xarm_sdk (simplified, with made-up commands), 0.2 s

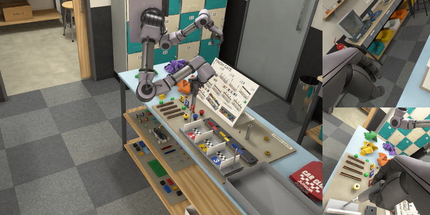R 289 -256 270, 2 3 -100, -22 97 2, 14, tips 15 33 123, 22 62 125, 5 63 125, -12 43 56, -28 40 51. L 479 329 325, 0 0 -100, -100 0 0, 17, tips 15 -31 124, 22 -62 126, 5 -63 125, -11 -40 66, -27 -38 59. Base. Camera 83 -1766 1203, 1 82 -57, 100 1 4
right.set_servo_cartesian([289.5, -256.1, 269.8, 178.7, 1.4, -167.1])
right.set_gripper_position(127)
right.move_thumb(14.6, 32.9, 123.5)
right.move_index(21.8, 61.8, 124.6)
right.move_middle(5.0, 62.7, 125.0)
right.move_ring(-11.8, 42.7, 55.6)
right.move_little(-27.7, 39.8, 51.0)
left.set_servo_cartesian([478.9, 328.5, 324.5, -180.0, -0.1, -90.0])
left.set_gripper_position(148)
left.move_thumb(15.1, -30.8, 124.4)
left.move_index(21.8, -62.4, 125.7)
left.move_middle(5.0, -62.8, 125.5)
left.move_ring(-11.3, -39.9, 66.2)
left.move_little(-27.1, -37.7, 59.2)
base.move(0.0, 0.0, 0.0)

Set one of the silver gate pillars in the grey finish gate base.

right.set_servo_cartesian([285.7, -256.0, 254.3, 178.0, 0.7, -164.9])
right.set_gripper_position(2)
right.move_thumb(18.7, 59.3, 112.6)
right.move_index(20.8, 49.5, 120.3)
right.move_middle(5.0, 49.2, 119.3)
right.move_ring(-11.6, 42.5, 55.8)
right.move_little(-27.3, 39.4, 51.3)
left.set_servo_cartesian([478.8, 329.1, 324.7, -180.0, 0.0, -90.0])
left.set_gripper_position(152)
left.move_thumb(15.1, -30.9, 124.4)
left.move_index(21.9, -62.3, 125.7)
left.move_middle(5.0, -63.2, 125.6)
left.move_ring(-11.4, -39.9, 65.6)
left.move_little(-27.1, -37.8, 59.1)
base.move(0.0, 0.1, 0.0)
